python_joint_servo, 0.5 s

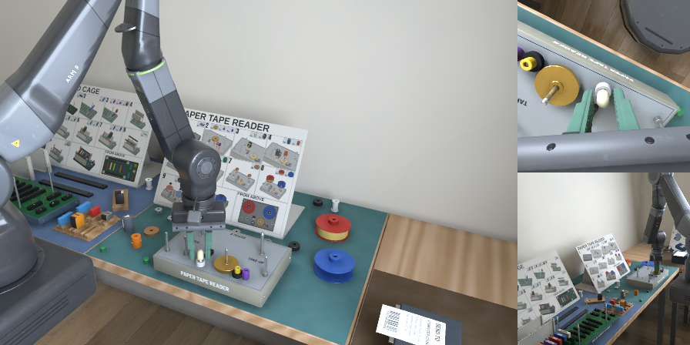R joints 27 51 109 0 19 121, 367 -228 818, 0 0 -100, -53 85 0, 24. Torso joints 510. Base. Camera -280 -650 1389, 82 37 -43, 42 -91 4
arm.servo_j([0.467, 0.895, 1.910, -0.001, 0.339, 2.115])
arm.gripper.move(0.024)
torso.move(0.510)
base.move(0.000, 0.000, 0.000)

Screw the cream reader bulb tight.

arm.servo_j([0.465, 0.897, 1.911, -0.012, 0.335, 0.956])
